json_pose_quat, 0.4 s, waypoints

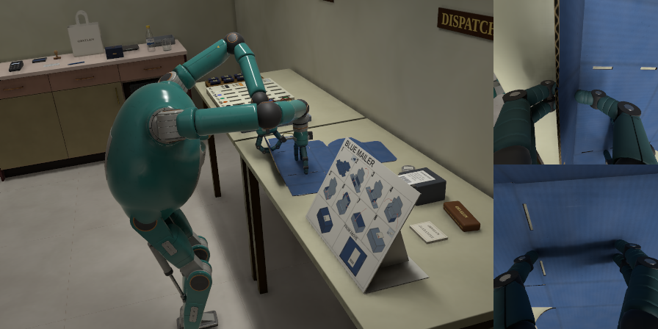R 537 -62 18, 1 0 -100, 3 100 0, 116, tips 0 -67 145, 12 66 147, -12 66 147. L 439 88 23, 14 0 -99, 99 -2 14, 3, tips 0 7 128, 12 -13 130, -12 -13 130. Base. Camera 137 -1888 879, 9 91 -41, 99 -13 -9
{"right": {"position": [0.537, -0.062, 0.018], "rotation": [0.005, 0.013, 1.000, 0.002], "gripper": 0.116, "thumb": [0.000, -0.067, 0.145], "index": [0.012, 0.066, 0.147], "middle": [-0.012, 0.066, 0.147]}, "left": {"position": [0.439, 0.088, 0.023], "rotation": [0.051, 0.713, 0.697, 0.051], "gripper": 0.003, "thumb": [0.000, 0.007, 0.128], "index": [0.012, -0.013, 0.130], "middle": [-0.012, -0.013, 0.130]}, "base": [0.000, 0.000, 0.000]}

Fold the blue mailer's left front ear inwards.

{"right": {"position": [0.537, -0.062, 0.013], "rotation": [0.004, 0.014, 1.000, -0.001], "gripper": 0.114, "thumb": [0.000, -0.066, 0.146], "middle": [-0.012, 0.065, 0.147]}, "left": {"position": [0.452, 0.163, 0.004], "rotation": [0.001, 0.714, 0.700, -0.002], "gripper": 0.050, "thumb": [0.000, 0.032, 0.131], "index": [0.012, -0.035, 0.132], "middle": [-0.012, -0.036, 0.132]}}
